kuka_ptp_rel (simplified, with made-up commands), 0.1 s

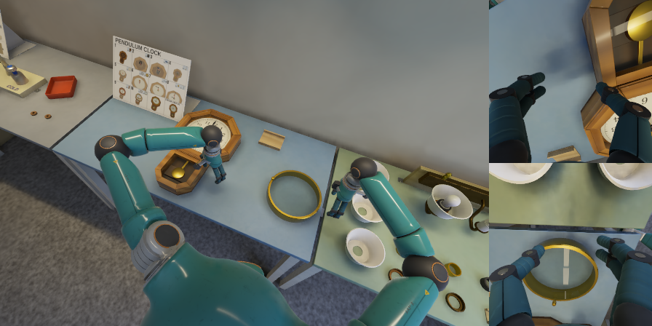R joints 100 52 -58 87 87 -101 -136, 556 -142 119, -1 -1 -100, -97 -23 1, 79, tips 0 -49 145, 12 47 146, -12 48 146. L joints 80 91 -54 118 -87 88 120, 437 340 84, 0 5 -100, 30 95 4, 78, tips 0 48 145, 12 -46 147, -12 -47 147. Torso joints 407. Base. Camera 31 13 907, 52 23 -82, 50 -86 7

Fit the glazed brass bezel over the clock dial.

R: PTP_REL {A1 -0.51, A2 -1.33, A3 -0.48, A4 -1.56, A5 -0.95, A6 0.99, A7 -0.74}
R: GRIP(79.9)
L: PTP_REL {A1 1.90, A2 -4.61, A3 -0.34, A4 -1.92, A5 -1.14, A6 2.00, A7 -5.07}
L: GRIP(80.0)
